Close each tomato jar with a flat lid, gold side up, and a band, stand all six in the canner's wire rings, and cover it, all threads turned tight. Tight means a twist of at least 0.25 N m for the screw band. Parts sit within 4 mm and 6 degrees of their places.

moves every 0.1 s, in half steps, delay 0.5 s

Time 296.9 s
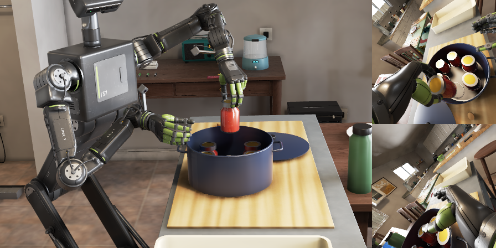C519 R498651679599511487488496401086t515496624i521597625m504597625r488598621l472596606e403683667 L536645719497600504449496586051t514486624i524421625m506421625r490457556l478458550e523585814

R497496501501502498500 L497516501
hold
hold
hold
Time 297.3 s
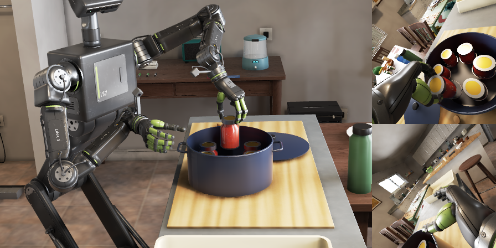C519 R490651665595511469470495405086t515496624i521597625m504597625r488598621l472596606e397683666 L536658718496600504421495561051t515486624i524421625m506421625r490457556l478458550e525586804

hold
hold
hold
R499498502 L499494502
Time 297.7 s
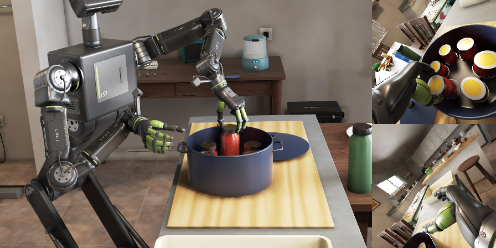C519 R489651664594511467468496405086t515496624i521597625m504597625r488598621l472596606e397683666 L536666718496600504419495558051t516487624i524421625m506421625r490457556l478458550e526589802

L499492502
hold
L497494501
R497498501
